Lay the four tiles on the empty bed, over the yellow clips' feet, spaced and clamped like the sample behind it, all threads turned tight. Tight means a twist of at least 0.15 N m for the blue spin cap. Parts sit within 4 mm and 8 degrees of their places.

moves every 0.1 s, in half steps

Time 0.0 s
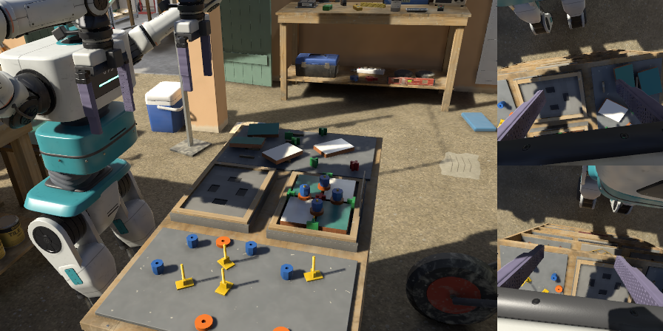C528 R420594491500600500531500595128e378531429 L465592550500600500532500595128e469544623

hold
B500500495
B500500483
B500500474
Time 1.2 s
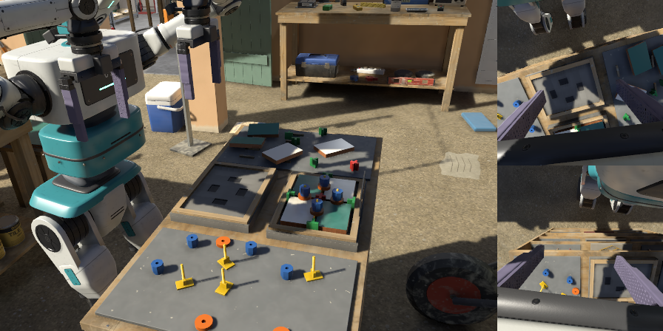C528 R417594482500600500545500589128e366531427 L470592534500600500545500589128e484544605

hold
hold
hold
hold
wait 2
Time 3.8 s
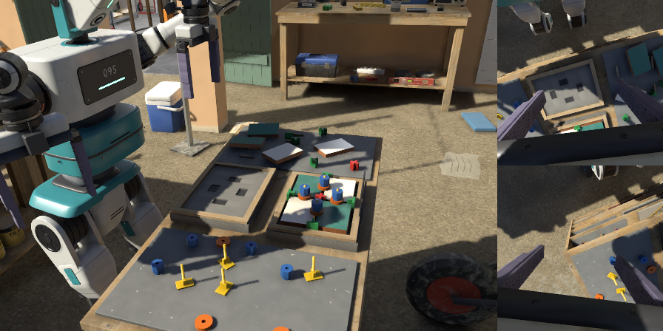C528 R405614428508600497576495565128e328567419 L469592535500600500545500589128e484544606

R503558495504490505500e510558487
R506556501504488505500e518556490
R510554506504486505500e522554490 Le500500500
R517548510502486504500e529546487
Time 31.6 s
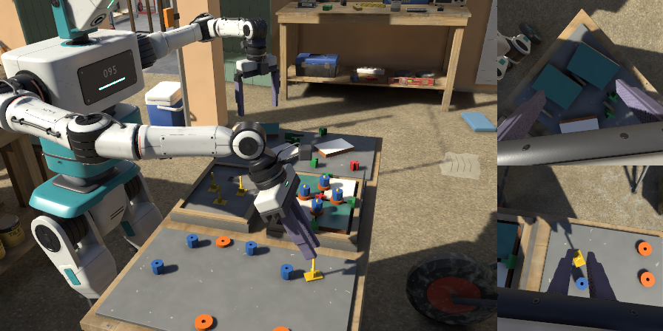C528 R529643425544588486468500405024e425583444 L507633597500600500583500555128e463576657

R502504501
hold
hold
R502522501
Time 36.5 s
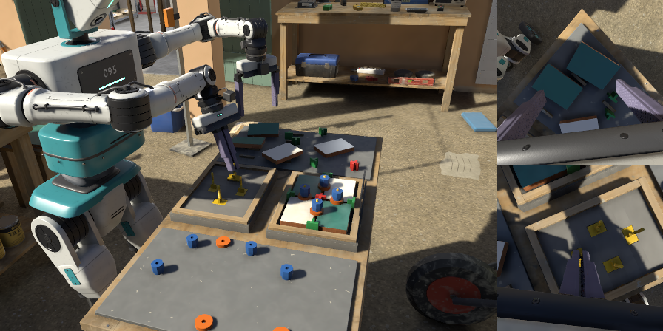C528 R487648521527593475423505436004e437579470 L507633597500600500583500555128e463575657

R501504498
R501504498
hold
R499504502494500499500
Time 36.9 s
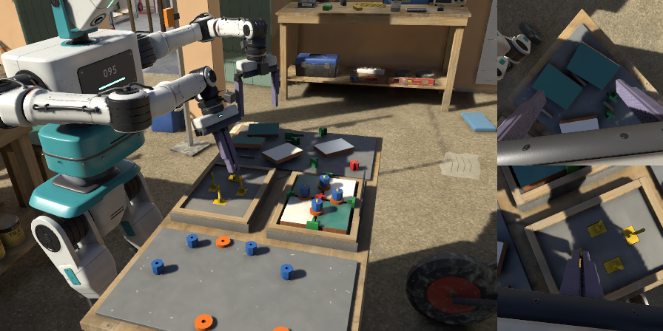C528 R487648521527593475423505436004e437579470 L507633597500600500583500555128e463575657

R500506504486500496500
R500506504484500495500
R500504504486500496500
R499502502492500498500
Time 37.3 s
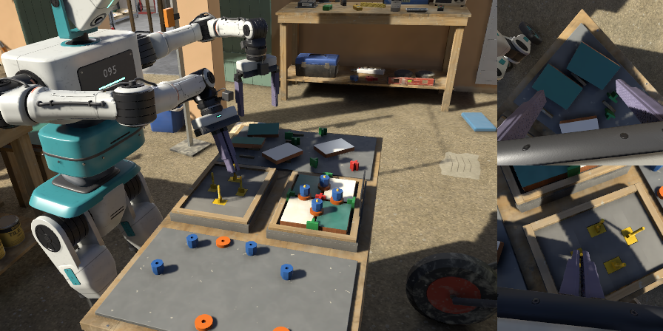C528 R487649522530589465423500436004e438579477 L507633597500600500583500555128e463575657

R499502502
R499500502500500500500
hold
R500500500500500500514
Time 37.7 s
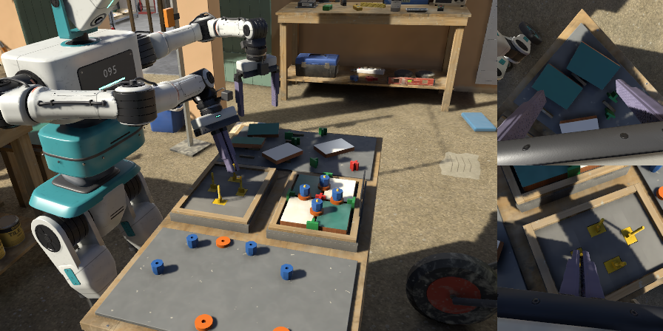C528 R487649522530588464423500436004e438579478 L507633597500600500583500555128e463575657

hold
hold
hold
R500496500 L501500503500504500495
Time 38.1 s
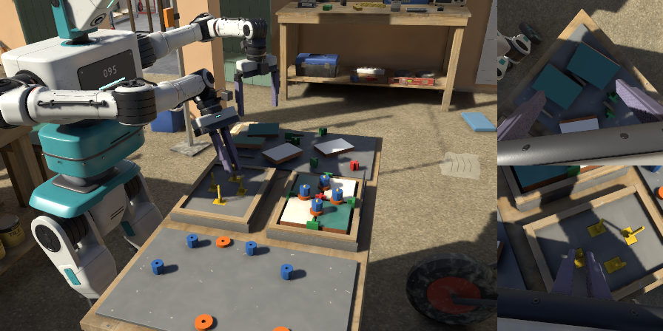C528 R487649522530588464423500436018e438579477 L507633597500600500584500555128e463575657

R500478500 L505500515504520500500
R499456497 L511502529507538500500
R495448488502496501500 L516510544510560499500
R489452471502490504500 L519520555513572498500
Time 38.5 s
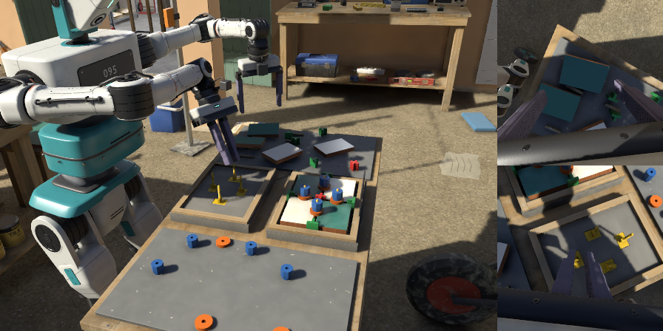C528 R486640520531589466425500434018e438575475 L510635605502600506597497523123e462576658

R478460438505480507500 L519532551511566497500
R466466411508472510500 L516542540508552498500
R461474396510470511500 L510544522505532499500
R459482392509468512500 L504538509504514498500
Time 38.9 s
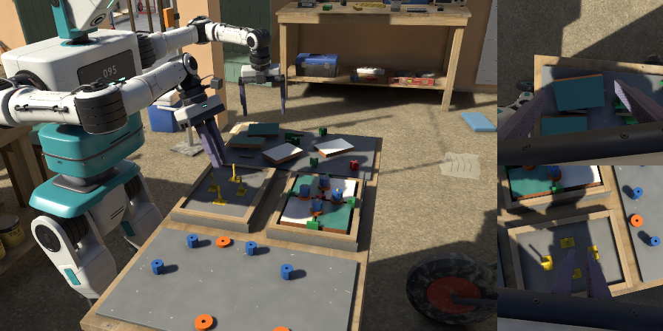C528 R479633501531593478440501420018e429571451 L513644612505599510599496490123e458578660

R459488392508468514500 L501522503
R457490391507468516500
R455492390507468516500
R457494391507466516500
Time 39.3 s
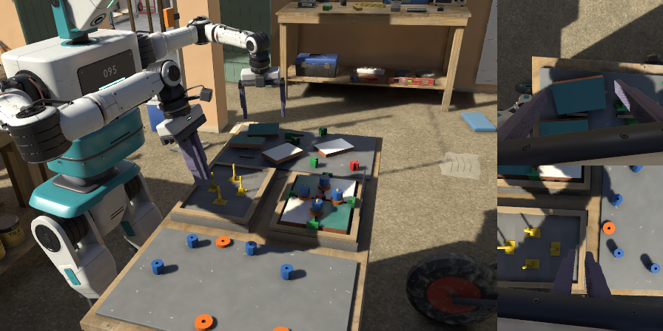C528 R469631477524597491462501408018e409572427 L513645612506599510599495489123e458578661

R456498389504466516500
R456498389503466515500
R456498389502466517500
R456500389500466516500
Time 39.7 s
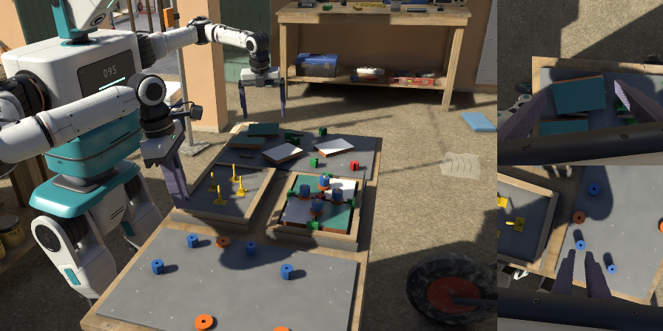C528 R460630452514599499487500401018e389575416 L513645612506599510599495489123e458578661

R455502388500468516500
R455504390500468516500e448500486
R459506400499470513500e461496491
R467508414497474512500 L500502500
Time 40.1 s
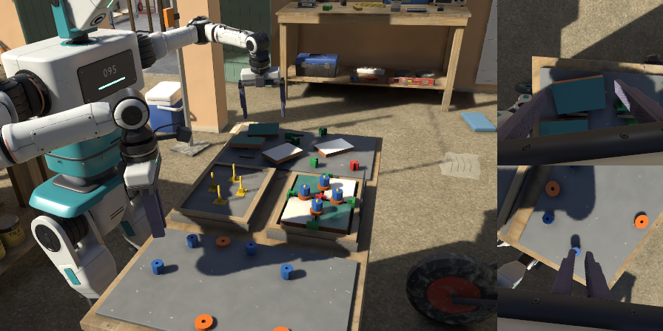C528 R451632429504600501509501400018e377575412 L513645612506599510599495489123e458578661

R475510439497480510500
R486510461497488505500
R492506482
R497502494499498502500
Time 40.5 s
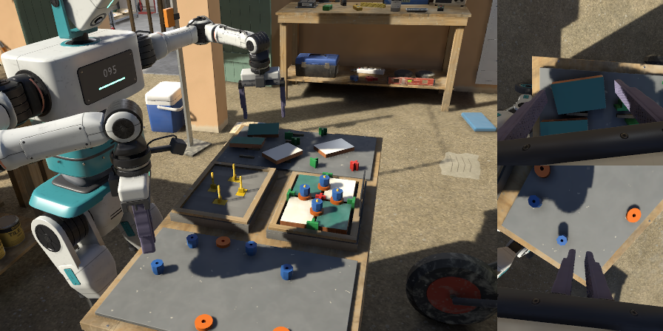C528 R448633422500600500517500401018e374576411 L513646612506599510599495489123e458578661

hold
hold
hold
hold
L497524501504500500500
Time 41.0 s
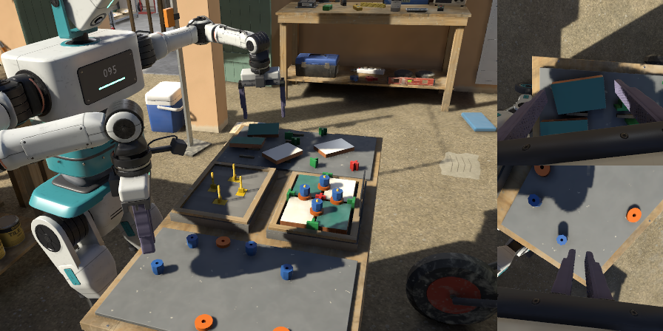C528 R448633422500600500518500402018e374576411 L513646612506599510599495489123e458578661

L495544501508500502500
L495542501508500502500
L499528502
L500518500
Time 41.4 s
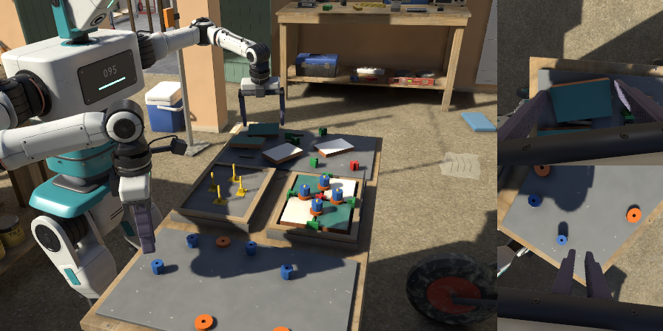C528 R448633422500600500518500402018e374576412 L512654613505599515599497489123e460579659

L500510500
L500504500
hold
L500500500500500500460
L500500500500500500460
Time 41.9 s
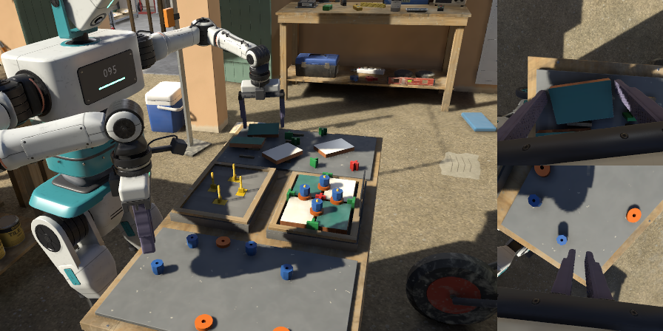C528 R448633422500600500518500402018e374576412 L512655613505599515599497489123e460579659

L500500500500500500460
L500500500500500500460
L500500500500500500490
L500500500500500500490
L500500500500500500490
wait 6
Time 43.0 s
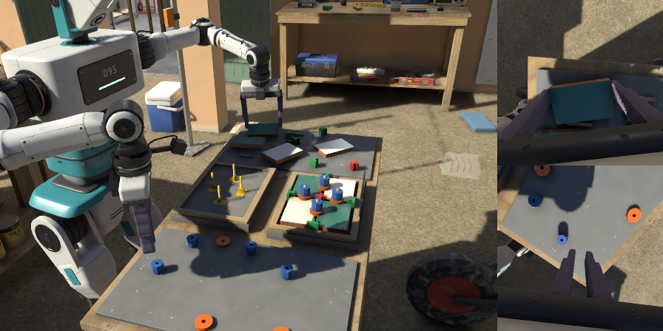C528 R448633422500600500518500402018e374576412 L512655613505599515599497489109e460579659

L498478496500498500500
L494456487500494500500
L480444458497482501500
Re499500502 L465444426495468501500e530480476
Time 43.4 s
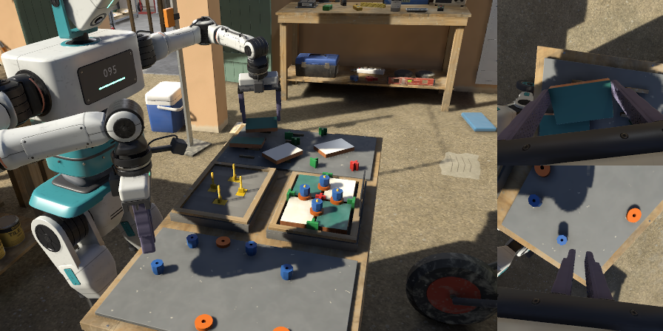C528 R448633422500600500518500402018e374576412 L509646606503599514600497499109e462578658

L453454403495456501500e543474462
L447466393495450501500
L443476388495448501500
L442482385493448500500
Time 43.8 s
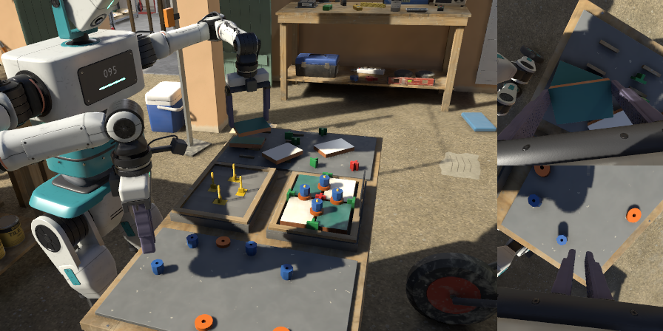C528 R448633422500600500518500402018e374576412 L497639583499599511593497536109e472573648

L443488383491448499500
L444490382492446498500e550478427
L446492383492446498500e548478414
L446494383492446498500e543478407
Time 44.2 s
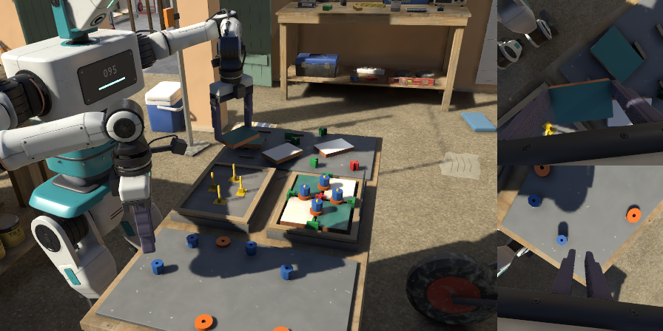C528 R448633422500600500518500402018e374576412 L485637557498600506572498570109e483568631

L444498382492446498500e538480404
L447500385493448496500e531482395
L454504397493454496500e522486404
L463508413495462497500
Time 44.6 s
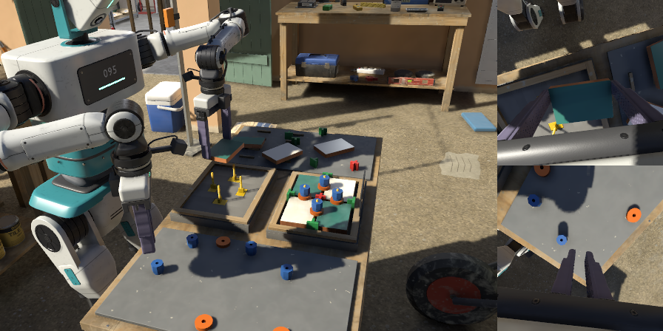C528 R448633422500600500518500402018e374576411 L474638534500600502542499591109e490564609

L474512441494474499500
L487514467496484500500
L495510488
L499502497
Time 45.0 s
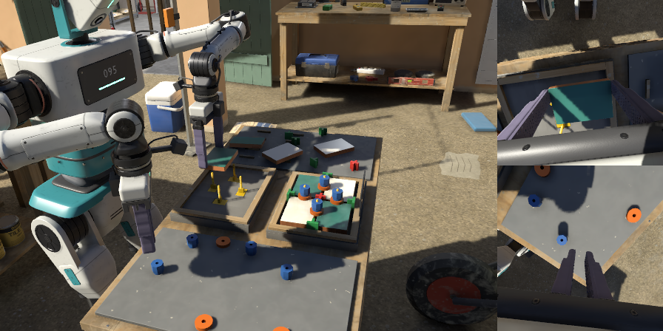C528 R448633422500600500518500402018e374576412 L471640528500600500532500595109e491565600

hold
hold
L500510500
L500524500
L500534500
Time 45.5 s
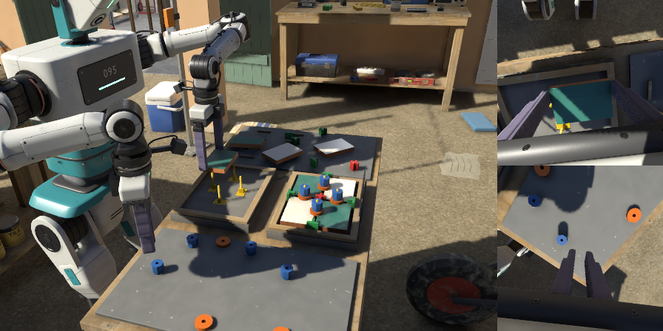C528 R448633422500600500518500402018e374576411 L471642528500600500532500595109e492566600

L500538500
L500538500
L501532498
L502522497
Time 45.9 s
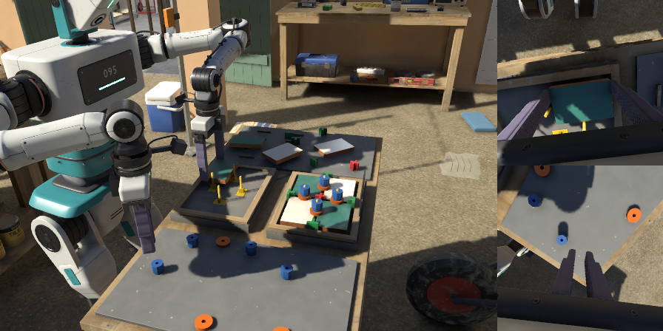C528 R448633422500600500518500402018e374576411 L471651528499600500533500595109e492571599

L503512495
L500508496
L500504500
hold
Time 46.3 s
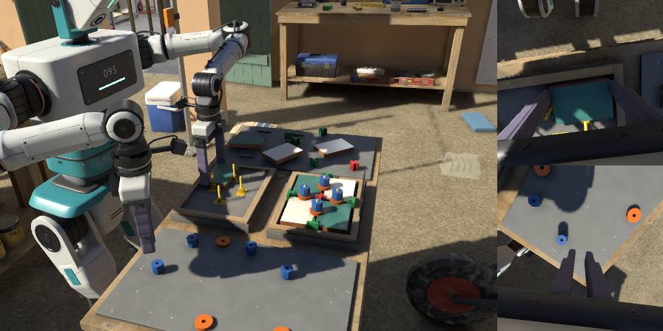C528 R448633422500600500518500402018e374576411 L472653527500600500533500595109e493572598

L500500500
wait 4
L500500500
hold
hold
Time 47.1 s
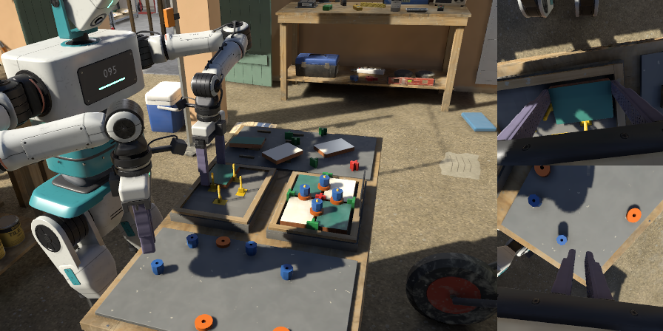C528 R448633422500600500518500402018e374576412 L472654527500600500533500595109e493572598

L500502500500500500511
hold
hold
hold
L500496500
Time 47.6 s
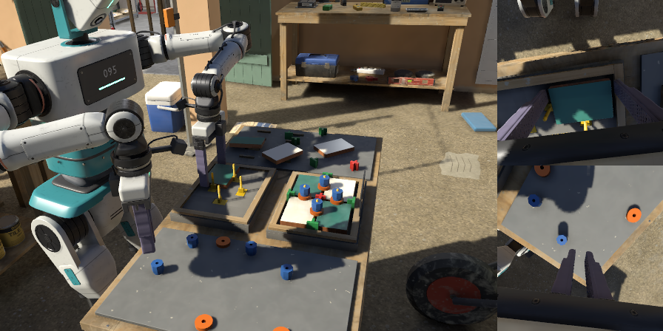C528 R448633422500600500518500402018e374576412 L472654527500600500533500595120e493572598

L500476500e499482506
L502452501e497470510
L507444504500502500500e496472514
L519446511500506500503e495476520
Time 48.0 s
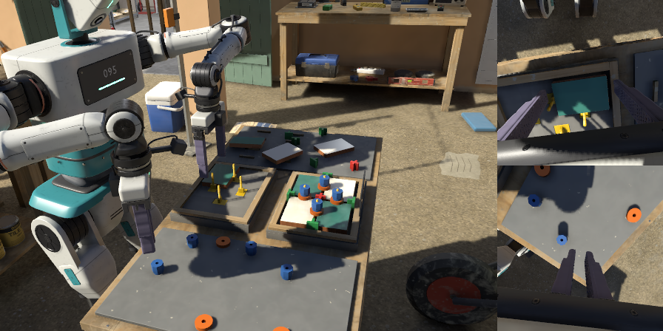C528 R448633422500600500518500402018e374576412 L472645528500600500533501594120e492567600

L552452526499516502500e493484540
L582460541501526503500e492494558
L600474551502532501500e491500559
L605488554502534501500
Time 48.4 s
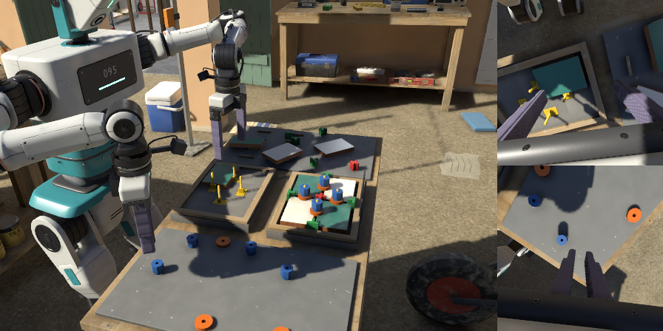C528 R448633422500600500518500402018e374576411 L488637536499600500549501587123e490565611

L608496554502536501500
L608504554502536501500
L608514554501536498500
L603524553501534498500
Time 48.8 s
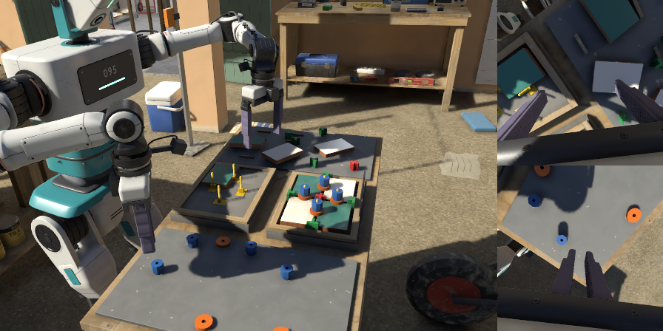C528 R448633422500600500518500402018e374576411 L512637548497600501570502571123e489569618

L589536545501528498500
L570544534501522498500e502512497
L540544519501514498500
L516536505
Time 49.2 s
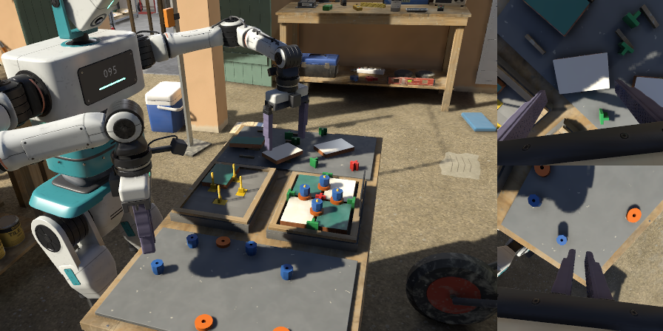C528 R448633422500600500518500402018e374576411 L527646556497600501581502558123e489573618

L503522499
hold
L500500500501502498500
hold
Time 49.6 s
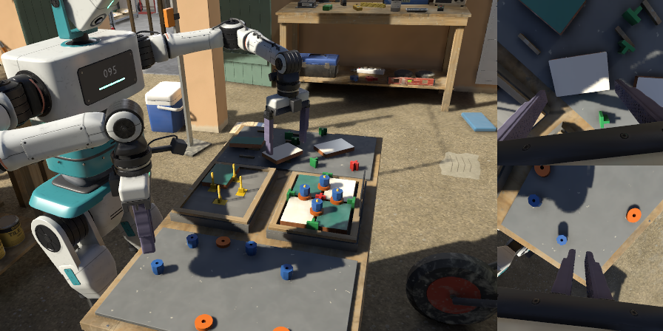C528 R448633422500600500518500402018e374576412 L527649556498600502582501558123e489574618

hold
L502516501495498497500
L503532502490498494500
L502530501491498495500
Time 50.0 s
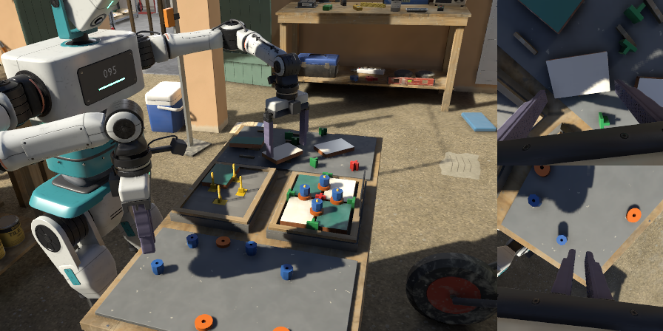C528 R448633422500600500518500402018e374576412 L528652556500600498581501558123e489575621

L502520501
L500512500
L500510500
L500506500
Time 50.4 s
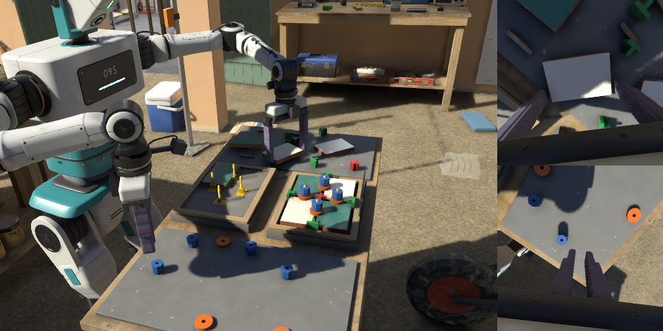C528 R448633422500600500518500402018e374576411 L528655556501600497581501558123e488577622

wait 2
L500500500500500500460
L500500500500500500460
L500500500500500500460
hold
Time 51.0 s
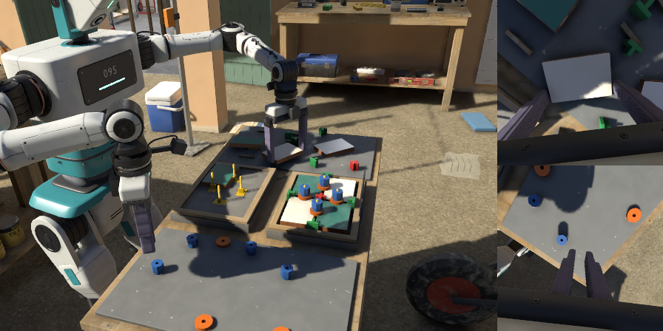C528 R448633422500600500518500402018e374576412 L528656556501600497581501558109e488577622

L500500500500500500460
L500500500500500500490
L500500500500500500490
L500500500500500500490
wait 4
L499474497
L495448493500496500500
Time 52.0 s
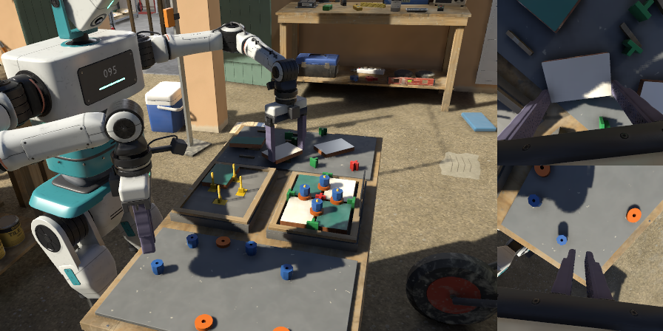C528 R448633422500600500518500402018e374576412 L528654556501600497581501558109e488577622

L480430470500486500500
L462430443500474500500e509464466
L450442420503464499500
L440458405502456501500
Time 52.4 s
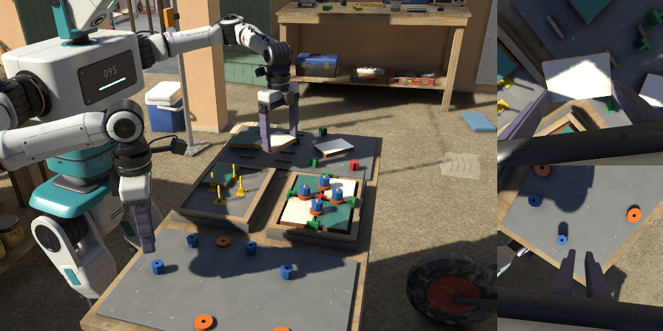C528 R448633422500600500518500402018e374576412 L520640545502600497569500572109e490570615

L436476400502454501500
L437488403499454502500e509484422
L444498414499460502500e505488424
L455506430499468502500e501494438
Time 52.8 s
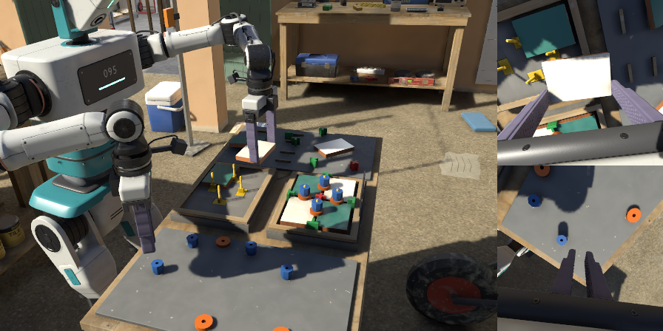C528 R448633422500600500518500402018e374576412 L507637524502600499542500591109e492566598

L472516456499478502500
L487518479500488500500
L495512493
hold
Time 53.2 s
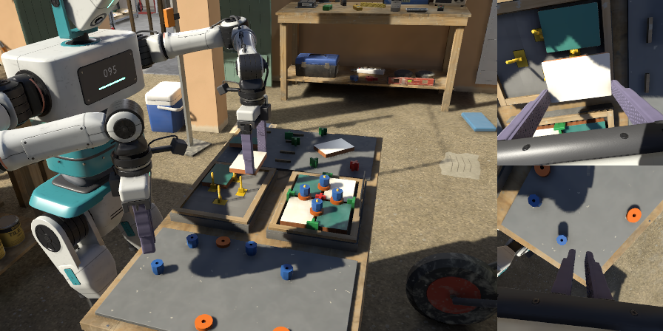C528 R448633422500600500518500402018e374576412 L503640517502600499531500595109e492567592

hold
hold
L500508500
L500520500497500501500
L499534502
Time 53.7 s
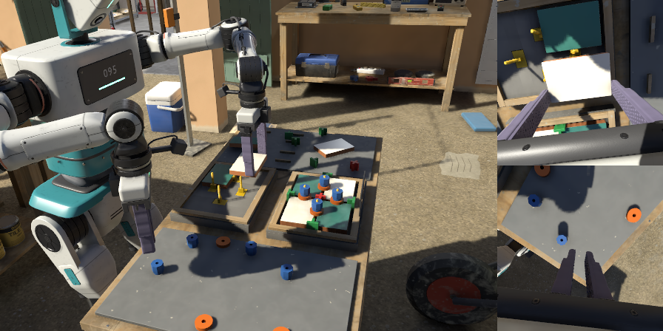C528 R448633422500600500518500402018e374576411 L503642517502600499532500595109e492569592

L499540502
L500538500
L498532499
L497522498
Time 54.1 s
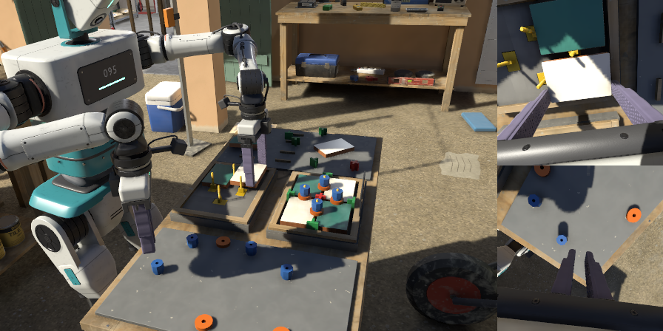C528 R448633422500600500518500402018e374576411 L503651517502600498531501595109e493573592

L497512498
L497506498
L498504499
hold
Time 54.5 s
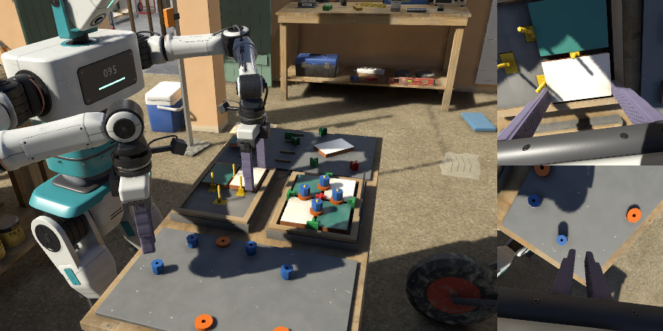C528 R448633422500600500518500402018e374576411 L502653517502600498531501595109e493574592

hold
hold
L499500502
L499502502501500498500
hold
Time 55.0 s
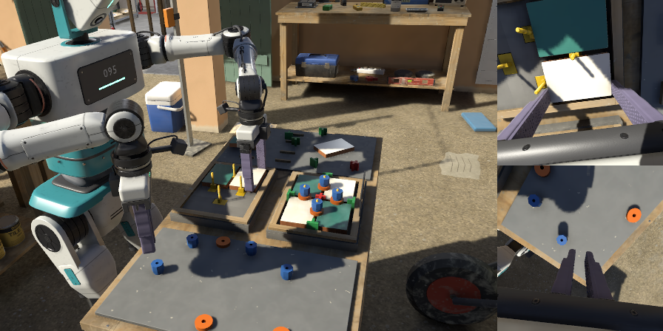C528 R448633422500600500518500402018e374576411 L502654517503600499532500595109e493574592

L500500500
hold
L500500500
hold
hold
L500502500500500500511
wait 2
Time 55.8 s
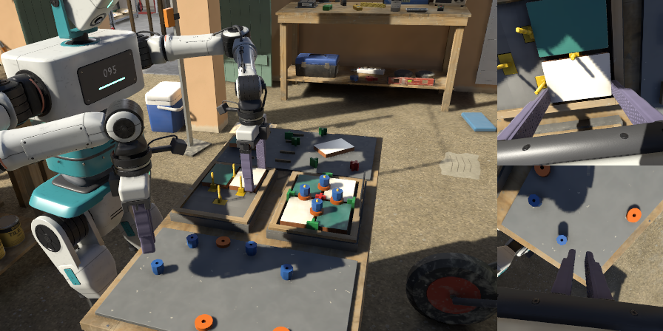C528 R448633422500600500518500402018e374576411 L502654517503600498532501595111e493574592

hold
hold
hold
L500492500
L500474500
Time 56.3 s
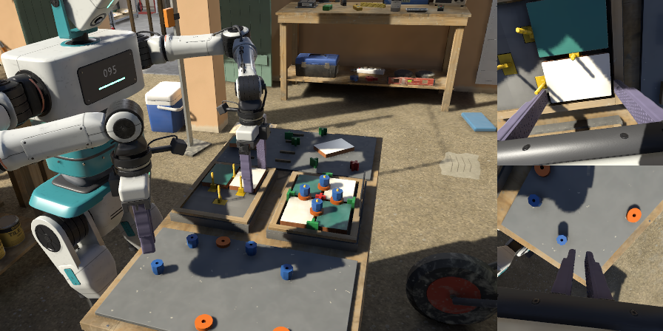C528 R448633422500600500518500402018e374576411 L502653517503600499532500595120e493574592

L509464505498496499500
L524470519498492499500e499478518
L545480538499484497468
L569486557500476496500
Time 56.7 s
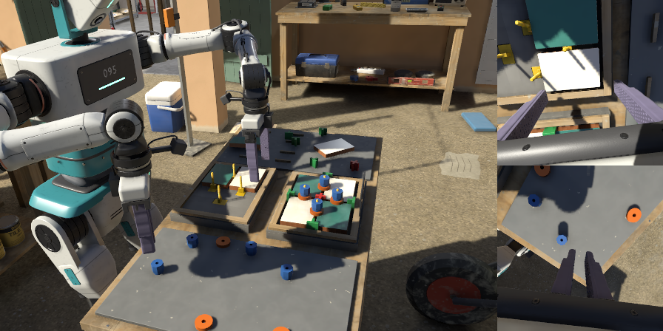C528 R448633422500600500518500402018e374576411 L506647520504600498527501596120e492570596

L584490570500472496500
L591492574499470495500
L590496576500468493500
L590498576502468492500e494498534
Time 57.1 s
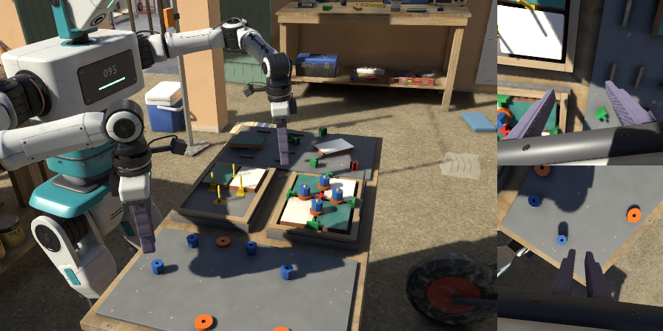C528 R448633422500600500518500402018e374576411 L527645537508600499503501600088e492571607

L590498576502468492500e496494523
L590498576501468494500
L590502576501470494500
L588504575502470492500
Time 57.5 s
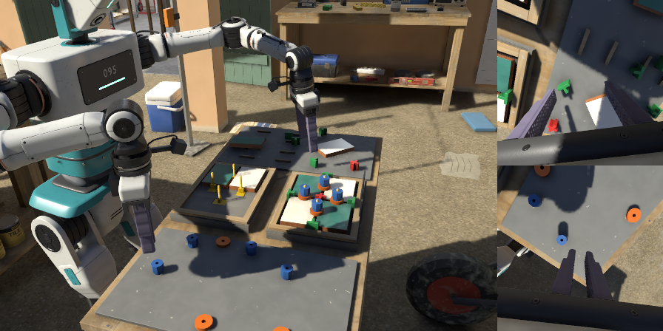C528 R448633422500600500518500402018e374576412 L546645554512599503479500598088e491572610

L578504564502472492500
L564506554501478494500
L545510538502484497500
L526516520502492497500
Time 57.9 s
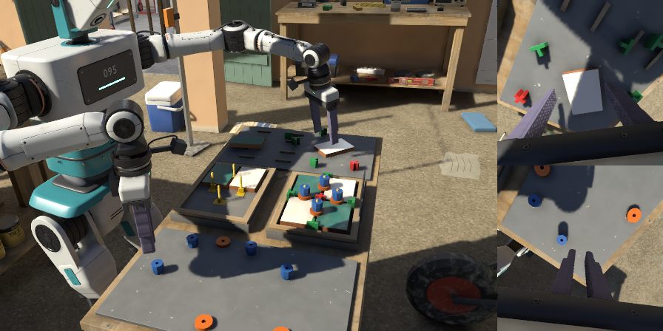C528 R448633422500600500518500402018e374576411 L561647566515599506462500592088e492574609

L510516506
L503506502501498498500
hold
L500500500
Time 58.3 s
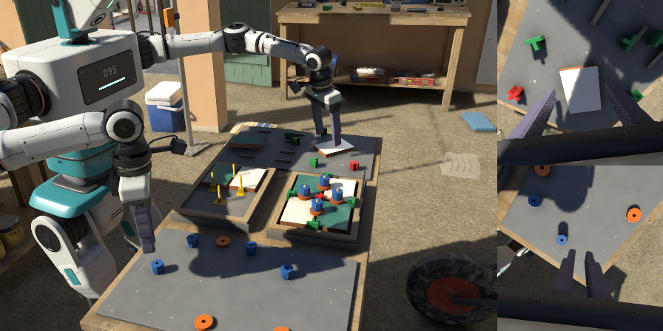C528 R448633422500600500518500402018e374576411 L562648567516598507460500592088e492575608

hold
L499512502e500498500
L501532503e501508498
L502538501e501516498
